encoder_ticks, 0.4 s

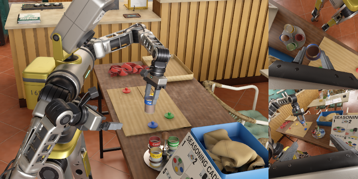R joints -20 48 75 142 -51 92 -10, 235 -266 371, 48 74 -48, 80 -59 -11, 110. L joints 102 44 -96 113 110 -86 105, 361 128 232, -17 -12 -98, -60 80 1, 48. Torso joints 484. Base. Camera 416 -1182 949, -9 89 -46, 99 11 2
1820,2599,2900,3668,1469,3095,1938,110,3203,2547,953,3338,3300,1073,3243,48,484,0,0,2048

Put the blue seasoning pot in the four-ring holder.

1819,2596,2899,3668,1469,3096,1936,110,3175,2303,970,3058,3305,1041,3116,38,485,0,0,2048
